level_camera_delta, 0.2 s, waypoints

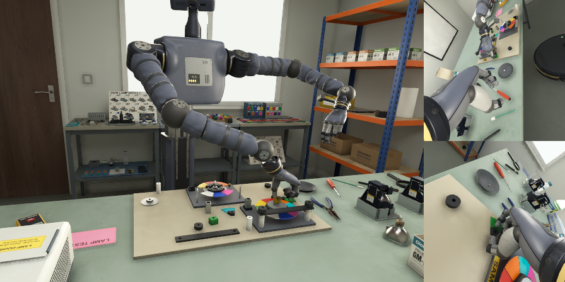R 277 435 877, 3 100 -9, 94 0 33, 13, tips 18 27 107, 18 66 107, 6 43 74, -10 40 66, -22 39 59. L 519 257 1124, 0 100 0, 67 0 74, 34, tips 15 -22 125, 23 -71 125, 7 -72 125, -9 -40 66, -21 -39 59. Base. Camera 444, 1 24 97, 100 -3 0

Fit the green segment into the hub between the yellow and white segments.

R500500500500500500493t500505500i500496501m500500500r500500500l500500500 L500500500500500500501t500500500i501500501m500500500r500500500l499500500 B500500500
